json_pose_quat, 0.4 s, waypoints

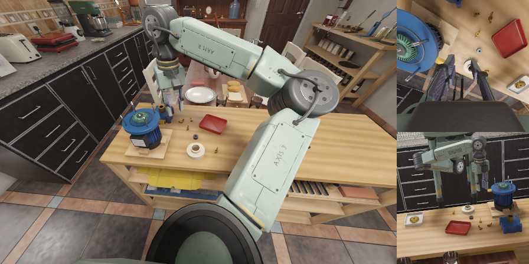R 635 131 189, -1 0 -100, 47 -88 0, 34. Base. Head 5 47. Camera 236 7 490, 68 6 -73, 9 -100 0
{"arm": {"position": [0.635, 0.131, 0.189], "rotation": [0.001, -0.970, -0.244, 0.003], "gripper": 0.034}, "base": [0.000, 0.000, 0.000], "head": [0.087, 0.817]}

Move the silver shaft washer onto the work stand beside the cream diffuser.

{"arm": {"position": [0.612, 0.219, 0.233]}}
